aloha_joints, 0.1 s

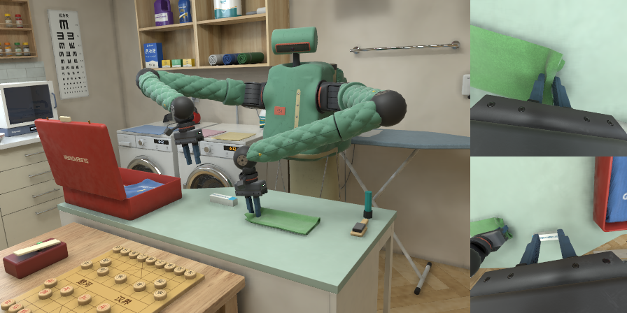R joints 107 41 -109 109 104 -71 64, 738 -103 992, -1 16 -99, 0 -99 -16, 35. L joints 94 39 -112 110 84 -79 73, 712 152 816, 0 14 -99, 2 -99 -14, 18. Torso joints 623. Base. Camera 1869 917 1375, -79 -57 -24, -58 82 -5
[1.648, 0.679, -1.949, 1.916, 1.459, -1.376, 1.275, 0.16, 1.874, 0.709, -1.894, 1.900, 1.819, -1.237, 1.115, 0.32, 0.623, 0.000, 0.000, 0.000]

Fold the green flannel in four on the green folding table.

[1.643, 0.684, -1.948, 1.916, 1.458, -1.366, 1.271, 0.14, 1.875, 0.709, -1.894, 1.900, 1.819, -1.237, 1.115, 0.32, 0.623, 0.000, 0.000, 0.000]
